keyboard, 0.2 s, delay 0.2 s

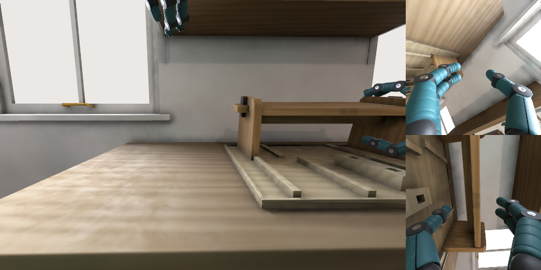R 359 12 362, -14 -4 99, -1 -100 -4, 83, tips 0 -51 146, 12 49 147, -12 49 146. L -69 -166 334, 8 64 76, -61 -58 55, 46, tips 0 32 146, 12 -31 147, -12 -31 146. Base. Head 0 8. Camera 137, 0 14 99, 100 0 0

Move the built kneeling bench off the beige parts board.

R> a6 r1 w40 x7 thumb 0 1 0 middle 0 -1 0
